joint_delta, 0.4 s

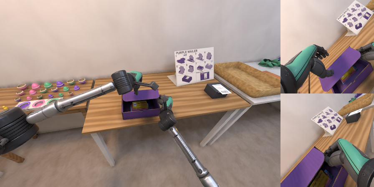R joints 11 12 -26 104 -40 -47 131, 595 -112 127, 81 47 -35, 51 -86 1, 0, tips 18 38 124, 21 53 126, 4 52 124, -12 57 121, -28 50 109. L joints 68 33 -69 112 19 -74 62, 561 12 232, 37 -6 -93, -91 18 -38, 56, tips 15 -11 124, 21 -82 126, 4 -83 126, -13 -83 121, -27 -85 109. Torso joints 277. Base. Head 0 35. Camera 127 0 560, 76 0 -65, 0 -100 0

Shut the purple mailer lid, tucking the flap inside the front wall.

R501501499497503502499500t496516494i499488496m500498499r500501500l500500500 L463484482443479536503501i500500500m500501500r500500500l500500500 B500500500 E501501
